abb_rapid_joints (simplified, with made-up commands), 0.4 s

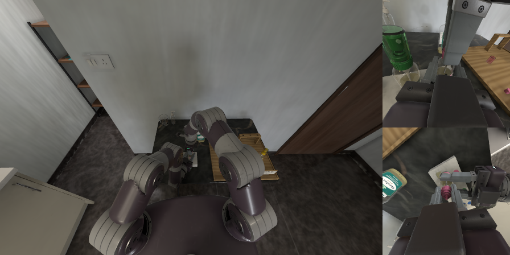R joints -19 40 32 78 -1 29 132, 468 -51 132, 0 0 -100, -93 38 -1, 25. L joints -30 65 51 76 0 -91 0, 470 -50 93, 85 -50 -18, -50 -86 0, 39. Torso joints 760. Base. Head -6 49. Camera 21 -8 888, 66 -7 -75, -10 -100 0
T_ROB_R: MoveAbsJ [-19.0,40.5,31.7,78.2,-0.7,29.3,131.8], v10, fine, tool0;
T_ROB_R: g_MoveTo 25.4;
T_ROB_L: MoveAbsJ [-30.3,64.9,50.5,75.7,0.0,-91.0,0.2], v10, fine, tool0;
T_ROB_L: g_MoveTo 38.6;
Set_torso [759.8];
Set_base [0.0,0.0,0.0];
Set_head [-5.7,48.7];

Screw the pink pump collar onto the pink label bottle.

T_ROB_R: MoveAbsJ [-19.0,40.4,32.0,78.4,-0.1,28.5,165.5], v10, fine, tool0;
T_ROB_R: g_MoveTo 15.2;
T_ROB_L: MoveAbsJ [-30.5,64.7,50.5,75.9,0.1,-90.7,0.0], v10, fine, tool0;
T_ROB_L: g_MoveTo 28.5;
